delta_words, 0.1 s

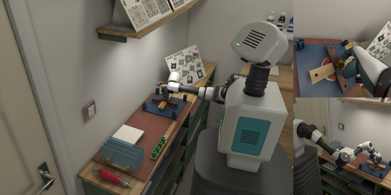R 126 879 1384, 1 100 0, -30 0 95, 29, tips 15 25 124, 24 69 125, 7 69 125, -10 42 61, -22 40 55. Base. Camera 970, -1 54 84, 100 1 0

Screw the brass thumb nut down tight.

R away 1 ccw 23 tipleft 1 close 1t500501500i500500500m500500500r500500502l500500502 B500500500
